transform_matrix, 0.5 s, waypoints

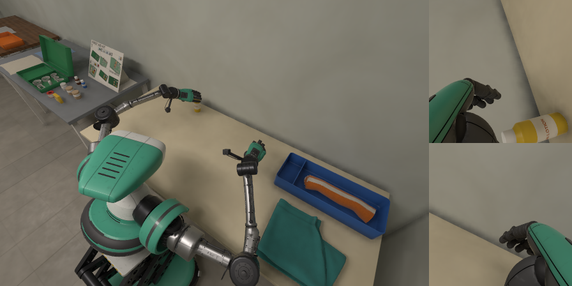R 585 -280 1004, 40 27 -87, 91 1 42, 91, tips 15 -6 124, 21 100 126, 4 100 125, -13 100 122, -28 98 106. L 783 263 960, 68 33 -65, -44 90 0, 95, tips 15 7 125, 21 -102 125, 4 -103 125, -12 -103 122, -28 -102 103. Base. Camera -26 -515 1761, 55 40 -74, 60 -80 1
right matrix: -0.124 0.907 0.402 0.585 0.962 0.011 0.273 -0.280 0.244 0.421 -0.874 1.004; gripper: 0.091; thumb: 0.015 -0.006 0.124; index: 0.021 0.100 0.126; middle: 0.004 0.100 0.125; ring: -0.013 0.100 0.122; little: -0.028 0.098 0.106
left matrix: -0.583 -0.439 0.684 0.783 -0.286 0.899 0.332 0.263 -0.760 -0.002 -0.650 0.960; gripper: 0.095; thumb: 0.015 0.007 0.125; index: 0.021 -0.102 0.125; middle: 0.004 -0.103 0.125; ring: -0.012 -0.103 0.122; little: -0.028 -0.102 0.103
base: 0.000 0.000 0.000

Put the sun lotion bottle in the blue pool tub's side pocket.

right matrix: -0.120 0.908 0.401 0.585 0.962 0.007 0.273 -0.280 0.246 0.419 -0.874 1.004; gripper: 0.090; index: 0.021 0.099 0.126; middle: 0.004 0.099 0.125; ring: -0.013 0.099 0.122; little: -0.028 0.100 0.105
left matrix: -0.582 -0.438 0.685 0.817 -0.286 0.899 0.332 0.267 -0.762 -0.002 -0.648 0.924; gripper: 0.084; thumb: 0.015 0.002 0.124; index: 0.021 -0.099 0.126; middle: 0.004 -0.097 0.125; ring: -0.012 -0.096 0.122; little: -0.028 -0.097 0.107
